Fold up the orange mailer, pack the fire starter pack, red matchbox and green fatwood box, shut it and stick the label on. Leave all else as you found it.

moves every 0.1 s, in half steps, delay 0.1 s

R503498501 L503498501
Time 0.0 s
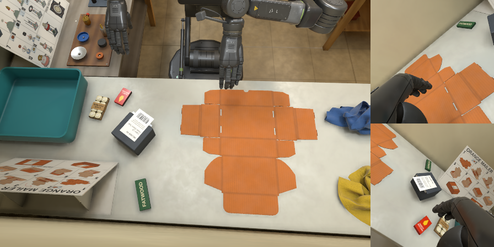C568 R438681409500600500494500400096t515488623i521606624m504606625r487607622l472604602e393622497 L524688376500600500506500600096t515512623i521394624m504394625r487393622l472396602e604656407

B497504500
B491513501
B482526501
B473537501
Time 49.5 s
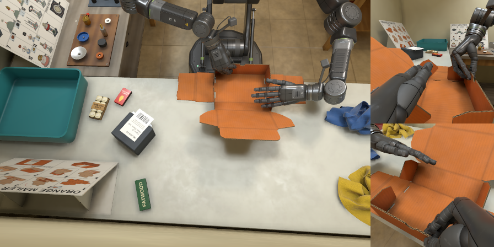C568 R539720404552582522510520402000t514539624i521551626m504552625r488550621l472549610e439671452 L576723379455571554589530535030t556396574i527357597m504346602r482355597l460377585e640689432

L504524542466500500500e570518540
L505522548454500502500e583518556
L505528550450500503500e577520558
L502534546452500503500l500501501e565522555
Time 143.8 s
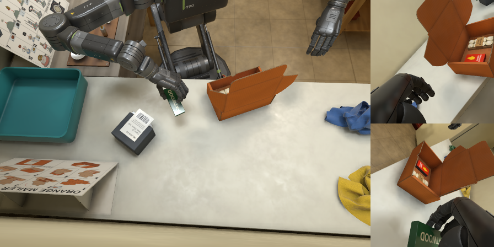C568 R482702365504595470600498508039t515518624i522569626m504575624r487566622l473568609e384663401 L610693408497600492536509593066t515494624i521413625m504413625r488412622l472410609e633666507

R603500583503486499500t502513498i499487496m501500500e562476436
R610500573503488499500t502511499i499488497e582474424
R617502559500494500500e602478416
R622504545498498499500e619480418
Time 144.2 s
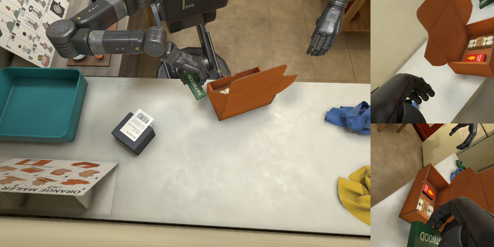C568 R503702379506596472599498515040t515517624i522569626m505575624r487566622l473568609e399658387 L610694408497600492536509593066t515494624i521413625m504413625r488412622l472410609e633666507

R626508528494504498500t502513498m499499500e631480426
R626514509491508497500t501514498e639490437
R623526486489512496500t501516497i499487496m499498500e637502449
R608534469487512496500
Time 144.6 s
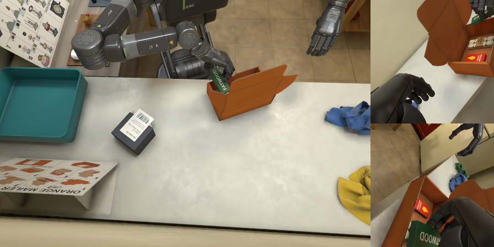C568 R527705381506594467599498512039t515517624i521569626m504574624r487566622l473568609e425656374 L610694408497600492536509593066t515494624i521413625m504413625r488412622l472410609e633666507

R569526470491510497500
R529510484i499486497
hold
Rt501510499i499488497m501500500
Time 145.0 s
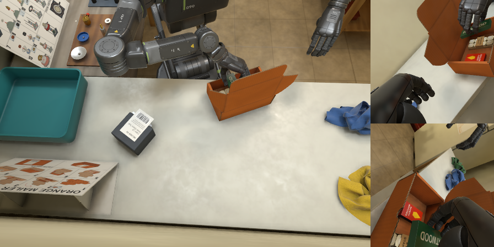C568 R537709377505593463600498507039t516518624i521569626m504574625r487566622l473568609e434658372 L610694408497600492536509593066t515494624i521413625m504413625r488412622l472410609e633666507

hold
hold
hold
R496498499t501510499i500491498m499501500
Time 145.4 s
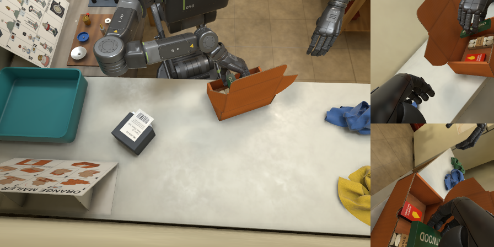C568 R536709377505593463600497507040t515517625i521568626m505574625r487566622l473568609e434658372 L610694408497600492536509593066t515494624i521413625m504413625r488412622l472410609e633666508

R494498498t501508499i500492498
hold
hold
hold
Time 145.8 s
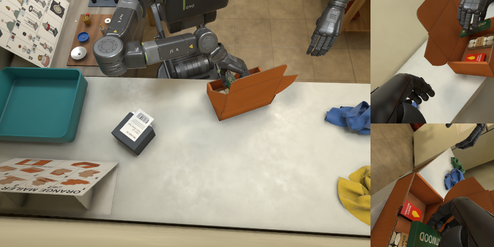C568 R536709377505593463600497507041t516516625i521569626m504575625r487566622l473568609e434658372 L610694408497600492536509593066t515494624i521413625m504413625r488412622l472410609e633666507

R493528496
R488556492
R485574489
R488566492
R493552496
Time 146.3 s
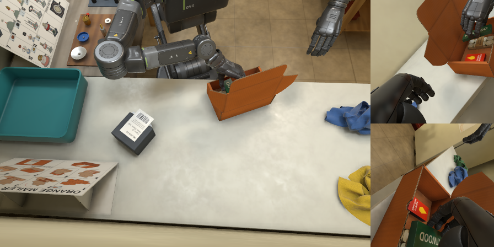C568 R534719375505593463600497507041t516516625i521569626m504575625r487566622l473568609e432666372 L610694408497600492536509593066t515494624i521413625m504413625r488412622l472410609e633666507

R496538501e502520501
R497522501
R497512501
hold
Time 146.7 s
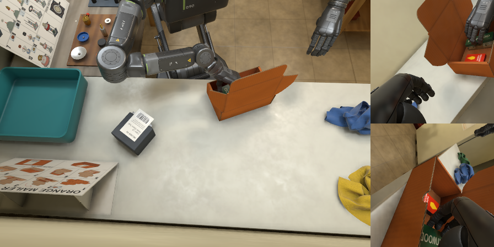C568 R534726375505593463600497507041t516516625i521569626m504575625r487566622l473568609e432669372 L610693408497600492536509593066t515494624i521413625m504413625r488412622l472410609e633666508

Rt500509499
Rt500511499i500491498
Rt500512498i500490498m500499500
hold
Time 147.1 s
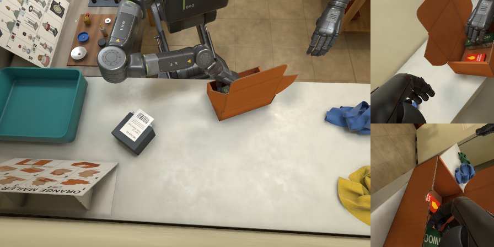C568 R534726375505593463600497507040t515517625i521569626m504576625r487566622l473568609e432669372 L610694408497600492536509593066t515494624i521413625m504413625r488412622l472410609e633666508

hold
hold
R499498504
hold
hold
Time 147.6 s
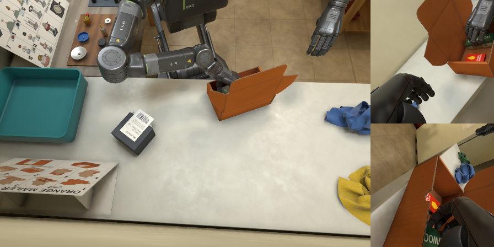C568 R534726375505593463600497507040t515517624i521569626m504576625r487566622l473568609e432669372 L610694408497600492536509593066t515494624i521413625m504413625r488412622l472410609e633666508

hold
Rt500508499i499492498
R497498501t500503500i500497500m500499500
R496498501t500499500i500501500m500501500r500501500l500501500
Rt500499500i500501500m500502500r500502500l500502500
Rt500498500i500502500m500503500r500503500l500503500
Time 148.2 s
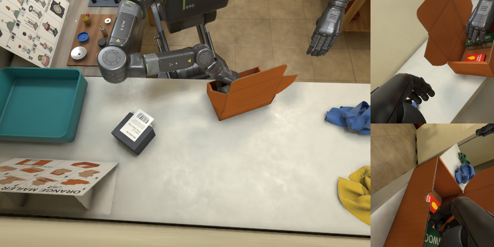C568 R534726375505593463600497507042t515516624i521570627m504576625r487566622l473568609e432669372 L610694408497600492536509593066t515494624i521413625m504413625r488412622l472410609e633666508

Rt500498500i500502500m500503500r500503500l500503500
Rt500495500i500507499m500506500r500507500l500507500
Rt500495500i500512499m500506500r500512500l500514500
Rt500497500i500510499m500504500r500512500
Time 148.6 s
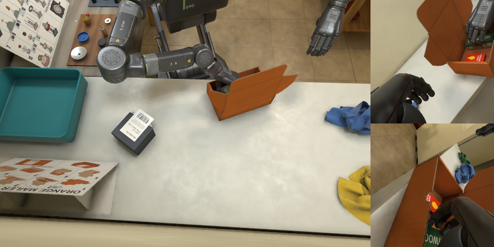C568 R534726375505593463600497507051t515512624i521575626m504581625r487572622l473574609e432669372 L610694408497600492536509593066t515494624i521413625m504413625r488412622l472410609e633666508

Rm500500501r500509499
Rt500501500i500501500
R497498501m500499500
R496498501
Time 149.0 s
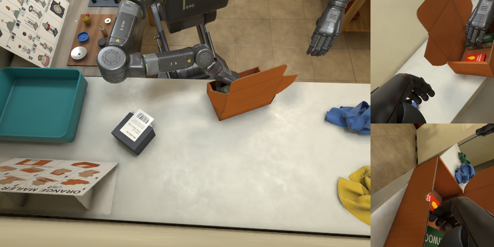C568 R534726375505593463600497507057t515511624i521583625m504583626r487583621l473585609e432669372 L610694408497600492536509593066t515494624i521413625m504413625r488412622l472410609e633666508

R494498500
R493498502
hold
hold
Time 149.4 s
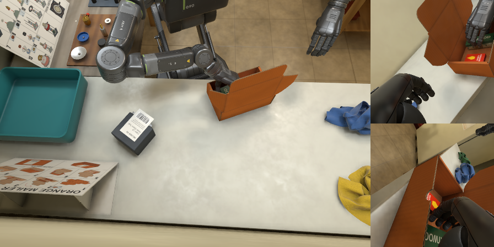C568 R533726375505593463600497507056t515511624i521583626m504583625r487583621l473585609e431669372 L610694408497600492536509593066t515494624i521413625m504413625r488412622l472410609e633666508

hold
R498484499
R497468501
R496438501
R493420502
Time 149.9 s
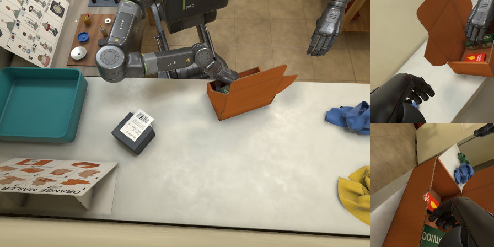C568 R533723375505593463600497507056t515511624i521583626m504583625r487583621l473585609e431666372 L610694408497600492536509593066t515494624i521413625m504413625r488412622l472410609e633666508

R486402504e485436508
R476404509
R462418513
R453442514
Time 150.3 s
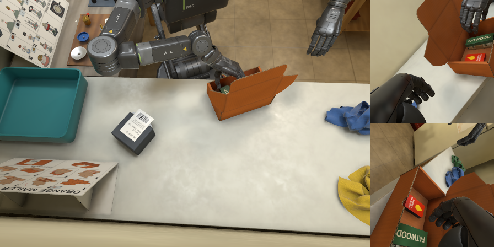C568 R530706376505593463600497507056t515511624i521583626m504583625r487583621l473585609e426655374 L610694408496600492536509593066t515494624i521413625m504413625r488412622l472410609e633666508

R463470509
R482486504
hold
hold
